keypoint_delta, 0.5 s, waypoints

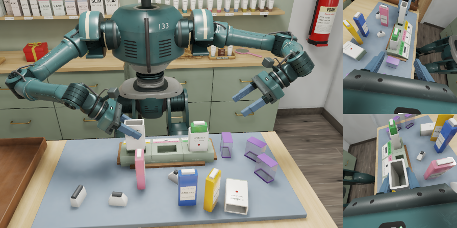R -109 506 723, 79 62 5, 6 0 -100, 35. L 217 445 778, -79 61 -9, -11 0 99, 80. Base. Camera 640, 0 52 85, 100 0 0

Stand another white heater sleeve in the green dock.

R498510500501499495500499504 L500500500500500500500500500 B500500500
